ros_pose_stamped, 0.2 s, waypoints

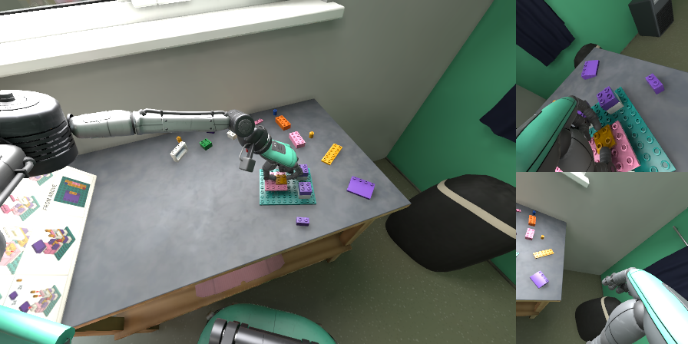R 396 -339 377, 0 0 -100, 100 0 0, 96, tips 15 -12 123, 21 106 124, 4 106 125, -13 107 122, -28 104 102. L 515 40 32, -2 1 -100, -21 98 1, 16, tips 17 -24 107, 17 -66 108, 7 -45 63, -10 -43 56, -22 -42 51. Base. Head 12 40. Camera 175 18 507, 59 16 -79, 20 -98 -5
right_pose: {position: {x: 0.3955, y: -0.3391, z: 0.3766}, orientation: {x: -0.707, y: -0.707, z: 0.000, w: 0.001}}
right_gripper: {position: 0.0960}
right_thumb: {thumb_x: 0.0150, thumb_y: -0.0120, thumb_z: 0.1231}
right_index: {index_x: 0.0211, index_y: 0.1056, index_z: 0.1242}
right_middle: {middle_x: 0.0040, middle_y: 0.1063, middle_z: 0.1253}
right_ring: {ring_x: -0.0125, ring_y: 0.1067, ring_z: 0.1216}
right_little: {little_x: -0.0281, little_y: 0.1044, little_z: 0.1022}
left_pose: {position: {x: 0.5153, y: 0.0400, z: 0.0322}, orientation: {x: 0.108, y: -0.994, z: -0.005, w: 0.009}}
left_gripper: {position: 0.0164}
left_thumb: {thumb_x: 0.0168, thumb_y: -0.0244, thumb_z: 0.1073}
left_index: {index_x: 0.0172, index_y: -0.0662, index_z: 0.1081}
left_middle: {middle_x: 0.0066, middle_y: -0.0453, middle_z: 0.0632}
left_ring: {ring_x: -0.0098, ring_y: -0.0428, ring_z: 0.0559}
left_little: {little_x: -0.0218, little_y: -0.0422, little_z: 0.0507}
base: {forward: 0.0000, left: 0.0000, turn_left: 0.000}
head: {pan: 0.210, tilt: 0.697}

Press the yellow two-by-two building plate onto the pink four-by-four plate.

right_pose: {position: {x: 0.3959, y: -0.3390, z: 0.3768}, orientation: {x: -0.708, y: -0.707, z: 0.000, w: 0.001}}
left_pose: {position: {x: 0.5155, y: 0.0408, z: 0.0316}, orientation: {x: 0.108, y: -0.994, z: -0.004, w: 0.010}}
left_gripper: {position: 0.0183}
left_thumb: {thumb_x: 0.0168, thumb_y: -0.0224, thumb_z: 0.1074}
left_index: {index_x: 0.0172, index_y: -0.0672, index_z: 0.1081}
left_middle: {middle_x: 0.0066, middle_y: -0.0453, middle_z: 0.0631}
left_ring: {ring_x: -0.0099, ring_y: -0.0429, ring_z: 0.0557}
left_little: {little_x: -0.0215, little_y: -0.0422, little_z: 0.0506}
base: {forward: -0.0001, left: 0.0001, turn_left: 0.001}
